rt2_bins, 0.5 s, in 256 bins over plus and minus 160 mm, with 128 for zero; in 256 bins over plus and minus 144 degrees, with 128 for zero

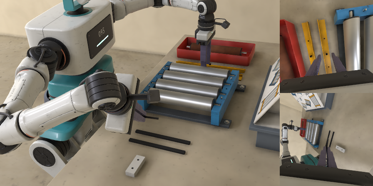R 400 -346 235, 0 71 -71, 0 -71 -71, 5. L 458 348 51, 0 0 -100, -11 -99 0, 46. Base. Camera 677 -1054 755, -31 80 -51, 95 32 -8

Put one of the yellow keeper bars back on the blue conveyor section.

0 128 128 128 128 128 128 254 128 128 102 128 128 128 162 128 128 128
